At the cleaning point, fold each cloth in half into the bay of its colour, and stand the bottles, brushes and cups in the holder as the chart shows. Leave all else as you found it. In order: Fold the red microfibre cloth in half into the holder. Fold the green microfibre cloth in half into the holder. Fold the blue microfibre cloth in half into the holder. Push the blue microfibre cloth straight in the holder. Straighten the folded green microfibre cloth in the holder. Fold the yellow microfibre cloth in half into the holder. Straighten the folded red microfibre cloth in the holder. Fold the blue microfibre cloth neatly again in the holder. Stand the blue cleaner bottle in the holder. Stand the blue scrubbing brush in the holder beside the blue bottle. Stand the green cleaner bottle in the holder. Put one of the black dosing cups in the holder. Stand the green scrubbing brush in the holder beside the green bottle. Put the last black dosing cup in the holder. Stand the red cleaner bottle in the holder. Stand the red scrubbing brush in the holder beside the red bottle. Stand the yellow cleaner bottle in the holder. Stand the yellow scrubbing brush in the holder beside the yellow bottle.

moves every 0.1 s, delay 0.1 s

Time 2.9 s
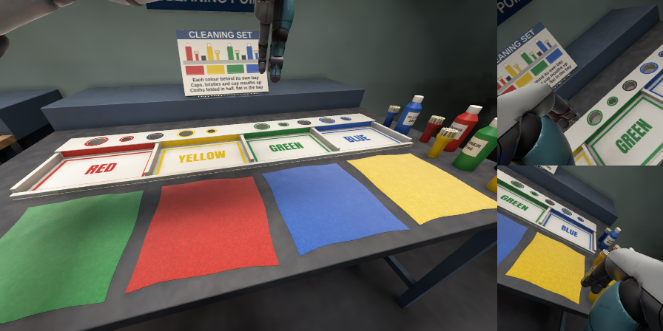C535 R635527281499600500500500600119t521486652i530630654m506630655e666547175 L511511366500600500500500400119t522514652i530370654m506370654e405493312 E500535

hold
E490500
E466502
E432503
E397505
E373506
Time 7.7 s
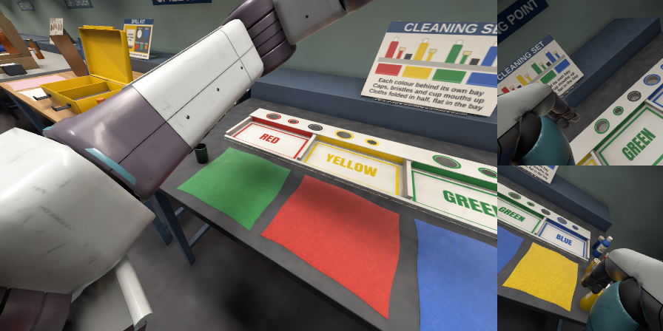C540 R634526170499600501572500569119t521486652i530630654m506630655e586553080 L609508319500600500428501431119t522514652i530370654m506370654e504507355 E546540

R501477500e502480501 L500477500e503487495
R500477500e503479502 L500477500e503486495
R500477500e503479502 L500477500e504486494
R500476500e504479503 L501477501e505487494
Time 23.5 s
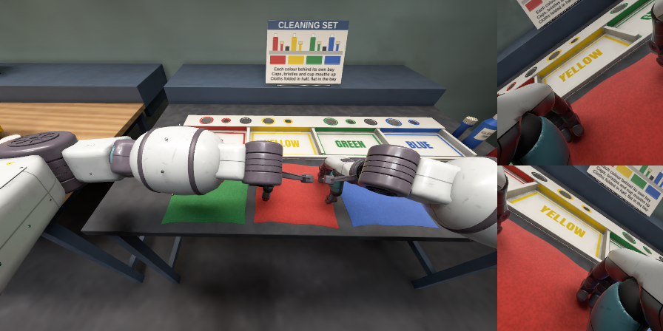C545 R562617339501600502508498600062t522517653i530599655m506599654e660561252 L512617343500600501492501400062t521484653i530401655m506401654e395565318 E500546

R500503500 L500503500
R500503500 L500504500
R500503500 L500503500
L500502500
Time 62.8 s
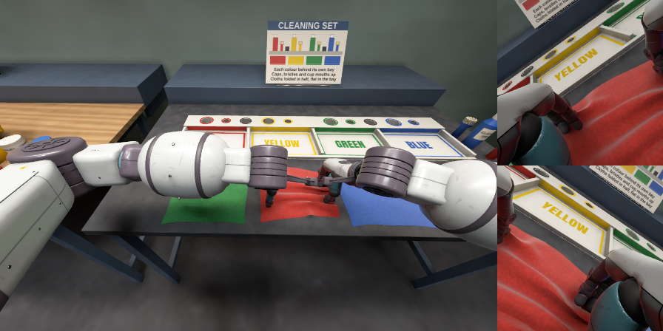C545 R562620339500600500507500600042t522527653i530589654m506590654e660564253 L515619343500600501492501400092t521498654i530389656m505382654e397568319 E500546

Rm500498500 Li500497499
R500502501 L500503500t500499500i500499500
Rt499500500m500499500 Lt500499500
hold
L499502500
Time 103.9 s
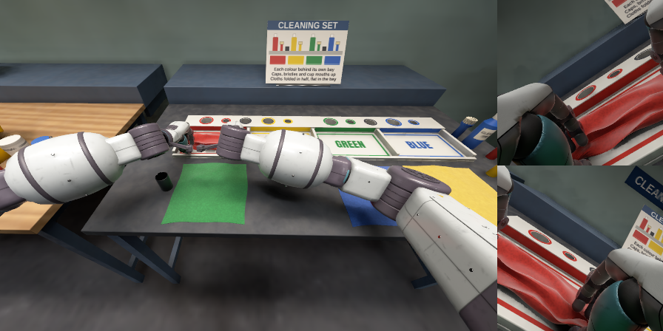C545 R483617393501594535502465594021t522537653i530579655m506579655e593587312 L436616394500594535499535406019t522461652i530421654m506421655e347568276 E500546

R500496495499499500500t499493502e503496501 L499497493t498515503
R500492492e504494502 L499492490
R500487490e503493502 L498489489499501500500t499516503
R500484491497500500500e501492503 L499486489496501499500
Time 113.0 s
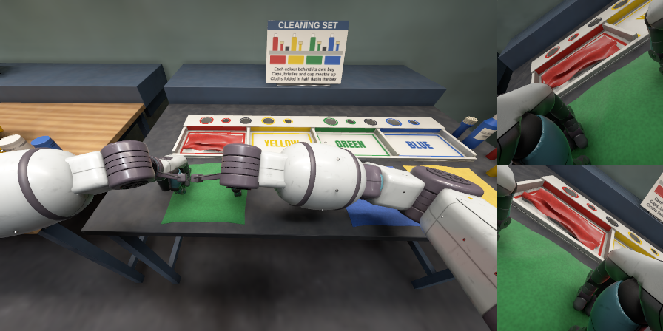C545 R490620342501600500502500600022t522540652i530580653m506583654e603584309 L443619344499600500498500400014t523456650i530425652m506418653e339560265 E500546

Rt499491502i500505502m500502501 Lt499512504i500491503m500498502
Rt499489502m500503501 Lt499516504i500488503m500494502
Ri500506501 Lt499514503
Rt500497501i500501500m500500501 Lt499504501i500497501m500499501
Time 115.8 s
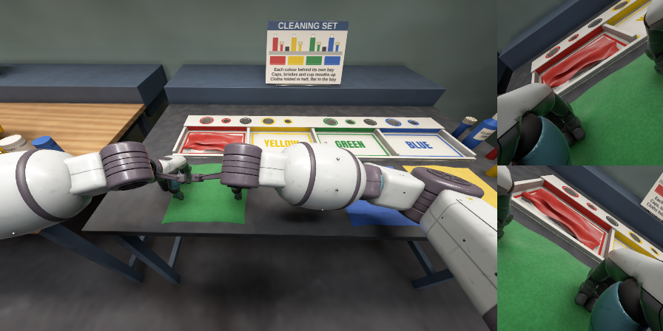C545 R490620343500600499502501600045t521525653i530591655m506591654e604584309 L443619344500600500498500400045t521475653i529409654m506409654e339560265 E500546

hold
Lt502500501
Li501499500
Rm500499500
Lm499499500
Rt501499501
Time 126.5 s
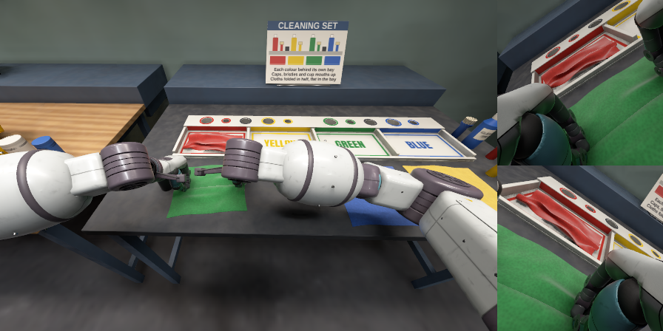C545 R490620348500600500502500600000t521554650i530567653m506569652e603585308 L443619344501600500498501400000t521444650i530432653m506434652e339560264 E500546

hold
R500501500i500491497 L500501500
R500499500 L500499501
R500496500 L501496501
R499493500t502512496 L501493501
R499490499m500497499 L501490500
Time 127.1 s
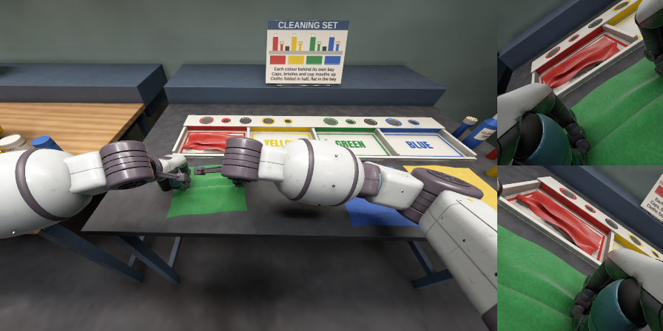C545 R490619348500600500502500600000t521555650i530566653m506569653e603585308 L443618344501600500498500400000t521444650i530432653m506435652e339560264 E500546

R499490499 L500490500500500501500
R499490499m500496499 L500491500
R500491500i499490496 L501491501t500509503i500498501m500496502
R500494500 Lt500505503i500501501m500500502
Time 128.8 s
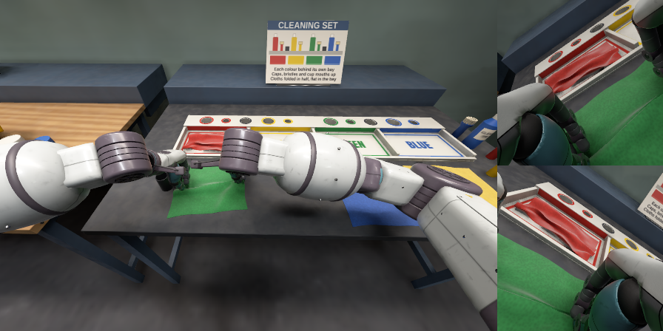C545 R489614347500600500502500600000t520555650i530566653m506569653e602583310 L443614344500600500498500400003t521454653i530430655m506431654e339559265 E500546

L500503500t501505500i500495500m500494500
L500503500t501502500i500499500m500498500
L500503500t501504500i500496500m500495500
L500503500t500502500i500498500m500498500
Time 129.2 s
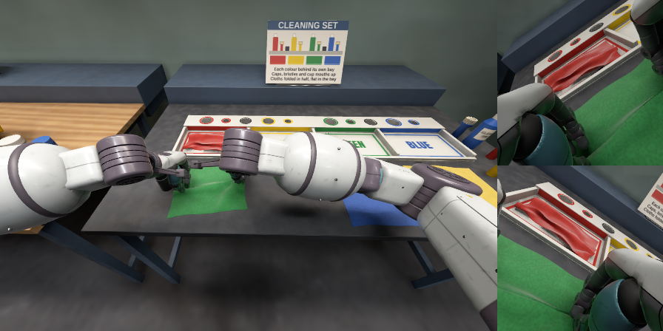C545 R489614347500600500502500600000t520555650i530566653m506569653e602583310 L443615344500600500498500400012t521458653i530426655m506426654e339560265 E500546

L500503500t500505500i500495500m500495500
L500503500t500507500i500493500m500493500
L500503500t500510500i500490500m500490500
L500503500t500511500i500489500m500489500
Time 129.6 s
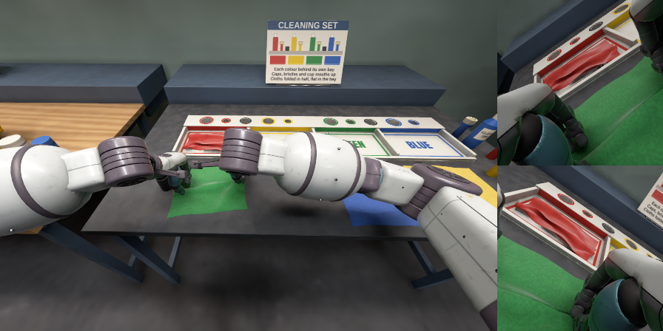C545 R489614347500600500502500600000t520555650i530566653m506569653e602583310 L443616344500600500498500400024t521464653i530420654m506419654e339560265 E500546

L500503500t500510500i500490500m500490500
L500503500m500494500
L500503500
L500503500
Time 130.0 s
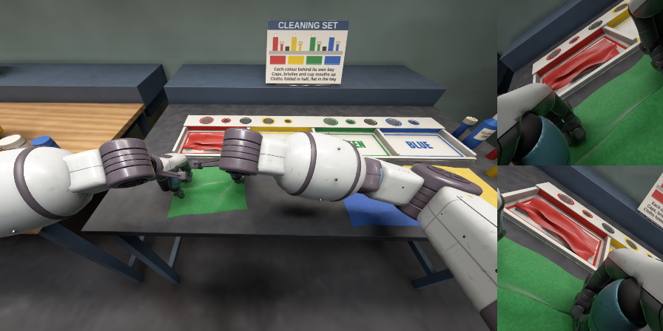C545 R489614347500600500502500600000t520555650i530566653m506569653e602583310 L443617344500600500498500400046t521475653i530408654m506408654e339561265 E500546

L500503500
L500503500
hold
L500501500
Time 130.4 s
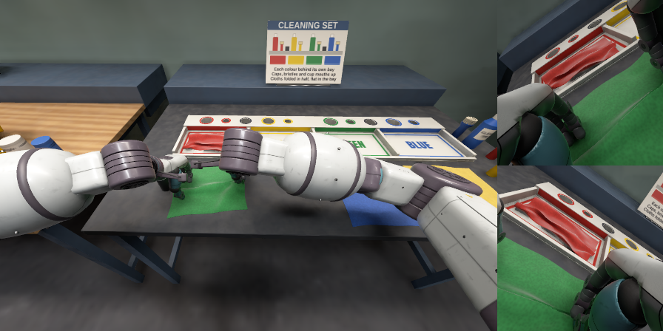C545 R489614347500600500502500600000t520555650i530566653m506569653e602583310 L443618344500600500498500400047t521476653i530408654m505408654e339561265 E500546

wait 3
L500501500
L500503500
L500504500
L500504500
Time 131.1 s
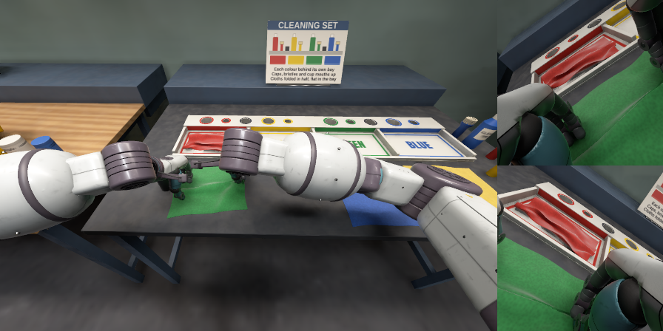C545 R489614347500600500502500600000t520555650i530566653m506569653e602583310 L443619344500600500498500400047t521476653i530408654m505408654e339561265 E500546

L500505500
hold
L500504500
Lm501500501
hold
Li499500500
hold
Lm500499501
Lt501500501
hold
Lt501499500i501500500
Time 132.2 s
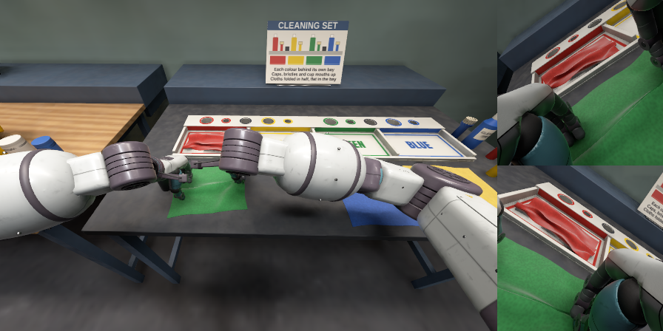C545 R489614347500600500502500600000t520555650i530566653m506569653e602583310 L443619344499600500498500400047t521476654i529408654m506409655e339562265 E500546

L500504500t500498500i501502500m500501500
Lt500495499m500502499
Lt501490498i500505499m500503499
Lt501486498i500507499m500505499
Lt501485497i500507499
Lt501489498i500506499m500505499
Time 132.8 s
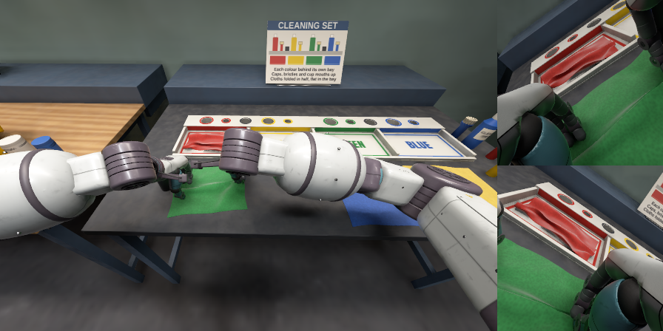C545 R489614347500600500502500600000t520555650i530566653m506569653e602583310 L443619344500600500498500400038t522470652i530412654m506410654e339562265 E500546

Lm500505500
L500504498t500500501i500501500
Lt499504502i500499501
Lt499505502i500498501m500503500
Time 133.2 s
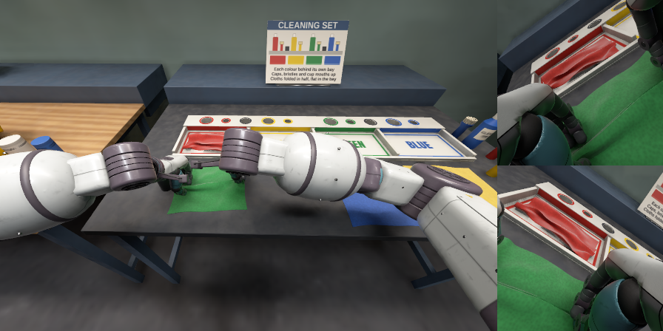C545 R489614347500600500502500600000t520555650i530566653m506569653e602583310 L443619344500600501498501400024t522460651i530418653m506413654e339562265 E500546

hold
L499505498t499505501
Lt499507502i500500501m500499501
Lt499508502m500503501
Lt499505501m500499500
L500505499t500502501i500501500m500501500
Lt500496499i500504499m500502499
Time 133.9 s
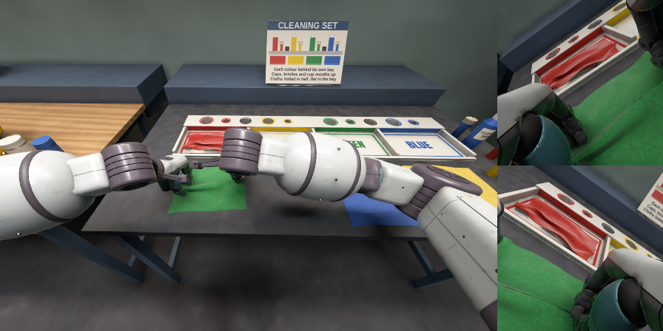C545 R489614347500600500502500600000t520555650i530566653m506569653e602583310 L443619344500600501498501400028t522463652i530416655m506413654e339562265 E500546

Lt501491498i500508498m500504499
Lt501489497i500509498m500505499
L499504499499500500500
Lt501491498i500504499m500503500
Li500503499m500503500
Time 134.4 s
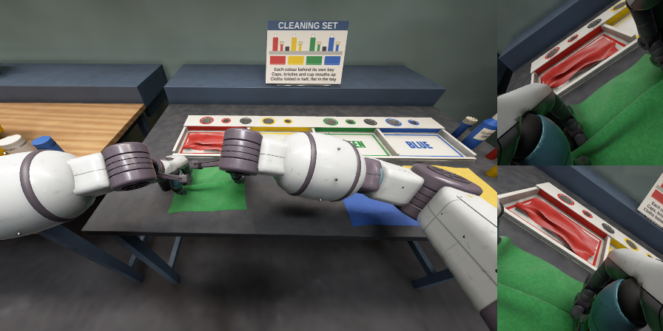C545 R489614347500600500502500600000t520555650i530566653m506569653e602583310 L443619344500600501498501400015t523455650i530424653m506416653e339562265 E500546

L500504499t500497500i500503499m500503500
Lm500503500
Lt500497500i500503500m500504500
Lt500497499i500504500
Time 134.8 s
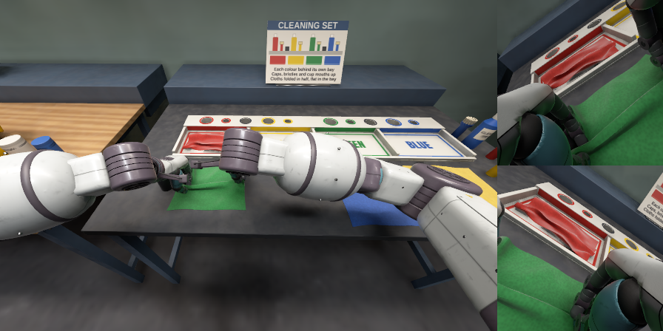C545 R489614347500600500502500600000t520555650i530566653m506569653e602583310 L443619344500600501498501400010t523452650i530425653m506417653e339562265 E500546

Lm500504500
Lt499498500
Lm500503500
Lt500497499i500505498m500504499
Lt501491496i500509497m500506498
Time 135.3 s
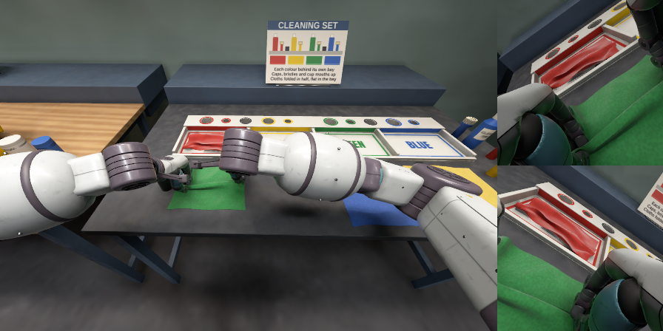C545 R489614347500600500502500600000t520555650i530566653m506569653e602583310 L443619344500600501498501400006t523449650i530426653m506420653e339562265 E500546

Lt501490496i500509497
L500503498m500505499
hold
L500503498m500502500
Lt501491497
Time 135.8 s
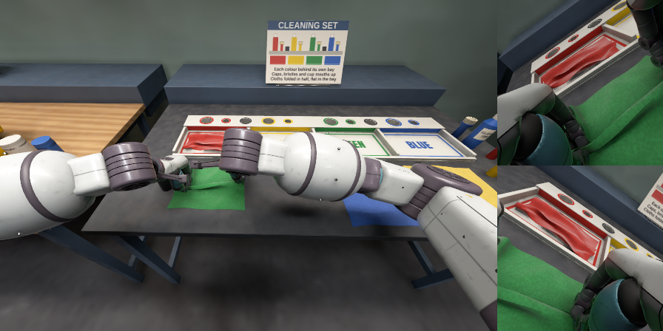C545 R489614347500600500502500600000t520555650i530566653m506569653e602583310 L443619344500600501498501400000t523447650i530428653m506425652e339562265 E500546

Li499509498m500502500
hold
Li499510497m500503499
Lt501490496
Li500511496
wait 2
R500499500 L500501499
L500499499
R500497500 L500495500
R500496500 L500491501499500500500i499510497
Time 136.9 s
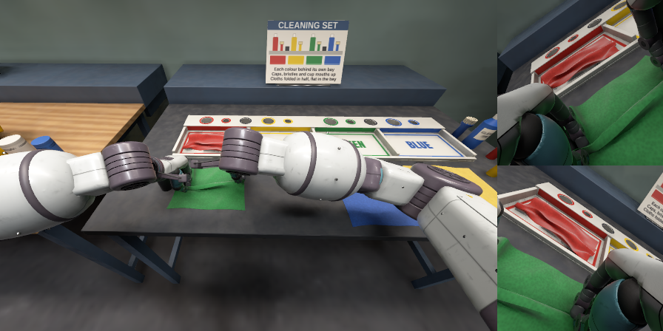C545 R489614347500600500502500600000t520555650i530566653m506569653e602583310 L444619344500600500498500400000t523447650i530428653m506426652e339562265 E500546

R500494500 L500489501
R500494499 L500489501t501489496
R500492499 L500489501m500503499
R500491499 L500489501i500510496
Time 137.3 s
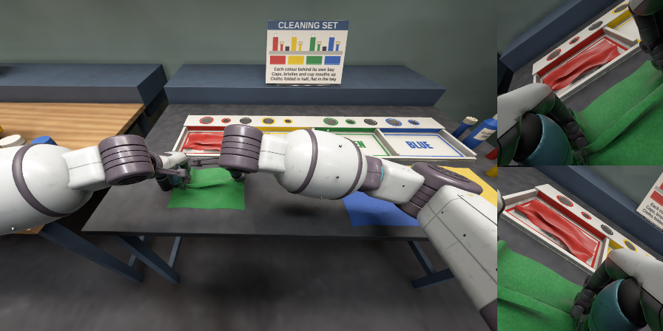C545 R489612347500600500502500600000t520555650i530566653m506569653e602582310 L443615344500600499498499400000t523448650i529429654m506426652e339560265 E500546

R500490500 L500489501t501488496
R500489499 L500489501i500511496
R500489499 L500489500
R499489499 L500489500
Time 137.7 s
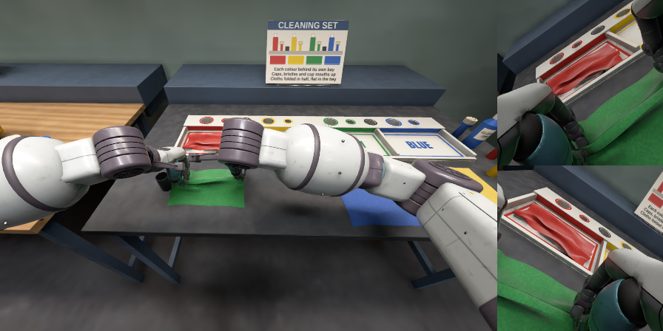C545 R489608347500600500502500600000t520555650i530566653m506569653e602581311 L444611345500600499498499400000t523447650i530428654m506426652e339559266 E500546

R499489500 L500489500m501503499
R500489500e498492504 L500489501
R500489499e499491504 L500489500
R500489499e499492504 L499489501
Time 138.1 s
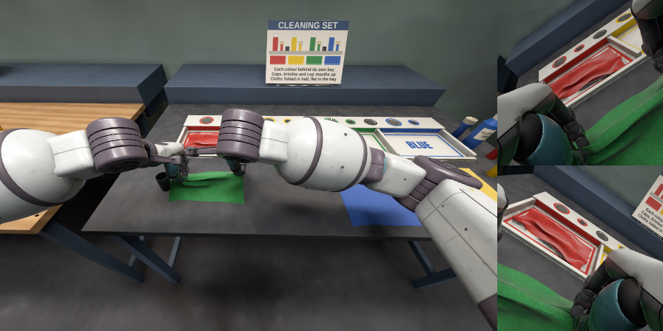C545 R489604347500600500502500600000t520555650i530566653m506569653e601579312 L444606345500600499498499400000t523447650i530428654m506426653e339558267 E500546

R500489499e499489505 L499489501
R500489500e501486505 L500489501
R500489500e501482506 L500489500
R500489500e502481506 L500489500e499492501
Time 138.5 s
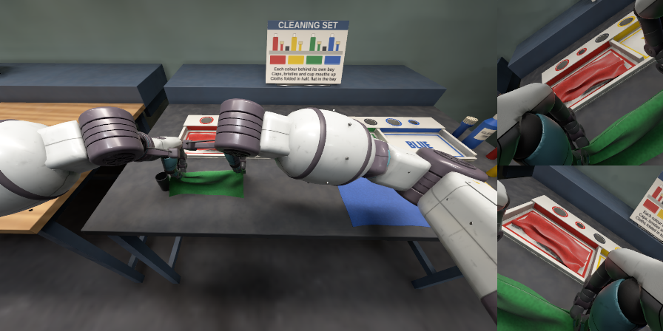C545 R489599346500600500502500600000t520555650i530566653m506569653e601574314 L443602345500600499498499400000t523447650i530428654m506426653e339556267 E500546

R500490499e502481505 L500489500
R500488499e502480505 L500488501
R500488499e501480505 L500489501
R500489499e502482504 L500490500
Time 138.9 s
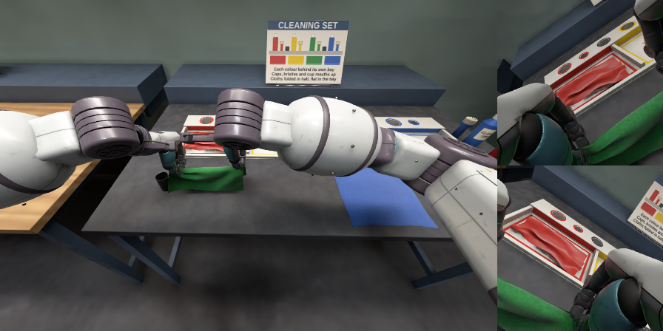C545 R489595346500600500502500600000t520555650i530566653m506569653e602566316 L443597345500600500498500400000t523447650i530428654m506426653e339553268 E500546

R500489500e501481504 L500489500
R500489500e501480504 L500489500
R500489500e502481503 L500489501
R500488499e501479503 L500489501
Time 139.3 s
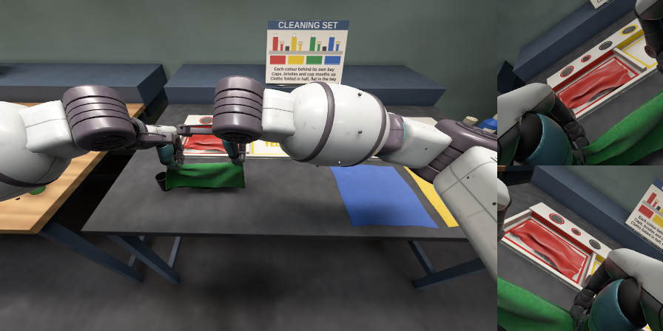C545 R489590346500600500502500600000t520555650i530566653m506569653e602559318 L443593345500600499498499400000t523447650i530428654m506426653e339552268 E500546

R500489499e501479503 L499489501
R500489499e503480502 L500490500
R500489500e500481502 L500488500
R500489499e500482502 L500488500
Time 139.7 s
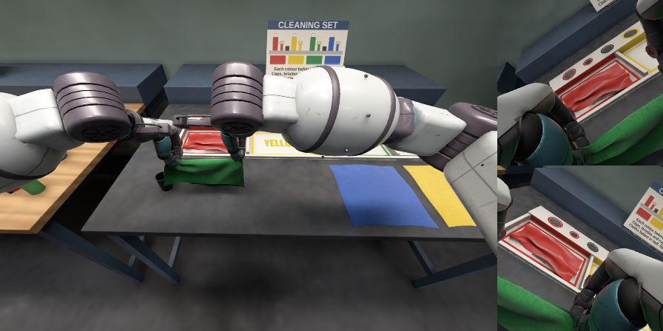C545 R489586346500600500502500600000t520555650i530566653m506569653e603551319 L443589345500600499498499400000t523447650i530428654m506426653e339550269 E500546

R500490499e501486501 L500489501
R500488500e499490501 L500490501
R500490500 L500492501
R500494499 L500495500
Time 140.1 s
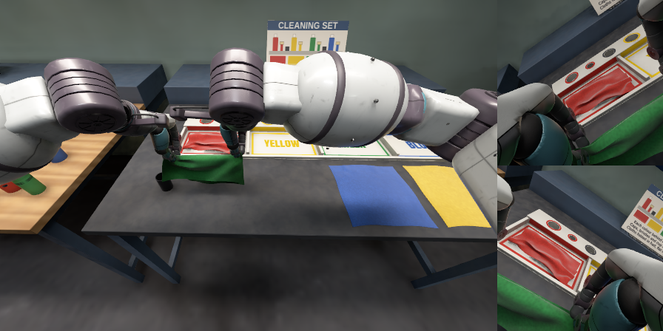C545 R489582346500600500502500600000t520555650i530566653m506569653e603545320 L443584346500600500498500400000t523447650i530428654m506426653e340549270 E500546

R500496500 L500495501
hold
hold
hold
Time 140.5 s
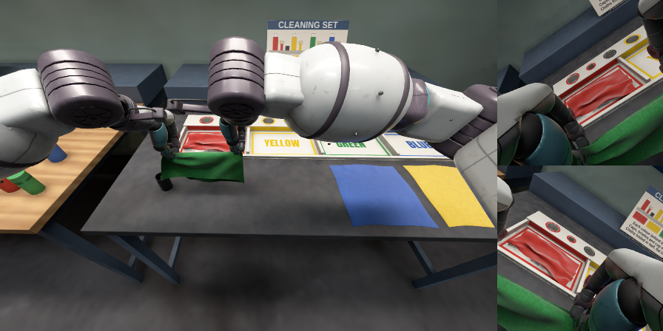C545 R489579345500600500502500600000t520555650i530566653m506569653e603544320 L443582346500600499498499400000t523447650i530428654m506426653e340548270 E500546

hold
hold
hold
hold
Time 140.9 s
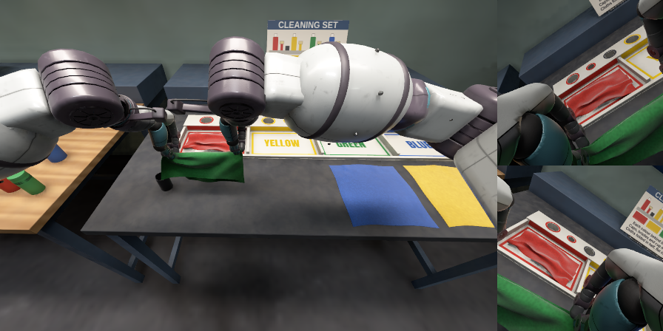C545 R489579345500600500502500600000t520555650i530566653m506569653e603544320 L443582346500600499498499400000t523447650i530428654m506426653e340548270 E500546

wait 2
R500501500e500499499 Le500499499
Re501497498 L500501500
R500501500
Re501494498 Le499492497
Re501492497 Le499490496
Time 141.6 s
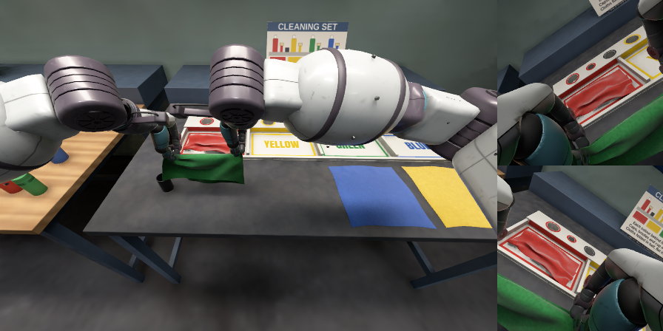C545 R489582346500600500502500600000t520555650i530566653m506569653e603545320 L443584346500600499498499400000t523447650i530428654m506426653e340549271 E500546

Re502489495 Le499486495
Re502490495 L500502499e500487494
R500502500e502489494 Le500486494
Re502487494 Le500485494
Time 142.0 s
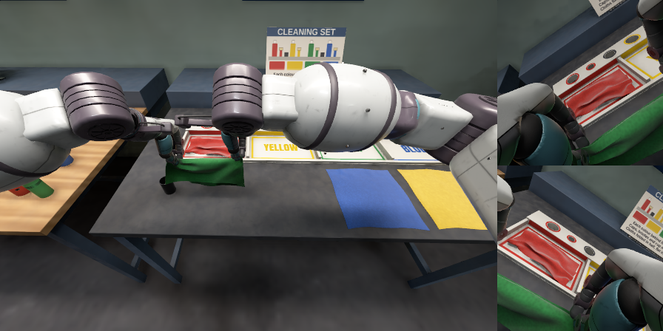C545 R489588347500600500502500600000t520555650i530566653m506569653e604548320 L443591348500600499498499400000t523447650i530428654m506426653e340551271 E500546

Re502487494 Le500484495
Re502487494 Le500484495
Re501487494 Le501484495
Re501485493 Le501484495
